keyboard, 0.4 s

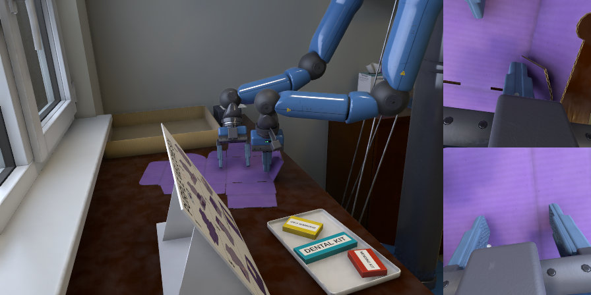R 17 483 1156, 1 88 -47, -100 0 -3, 80. L 117 467 1082, 0 98 22, 100 1 -2, 0. Base. Camera 503, -2 34 94, 100 5 0

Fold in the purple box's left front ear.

L> a27 r2 s51 k1 q1 j3
